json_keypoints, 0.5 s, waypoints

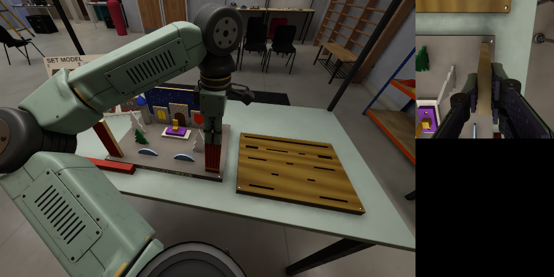R 550 -111 169, 0 0 -100, -91 42 0, 13. Base. Camera 236 -19 467, 71 -17 -69, -23 -97 0
{"arm": {"points": [549.7, -110.9, 288.9, 564.7, -117.9, 168.9, 534.9, -104.3, 168.8]}, "base": [0.0, 0.0, 0.000]}

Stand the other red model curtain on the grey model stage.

{"arm": {"points": [549.3, -110.9, 283.7, 558.4, -115.3, 163.7, 540.3, -107.0, 163.7]}, "base": [0.0, 0.1, 0.000]}
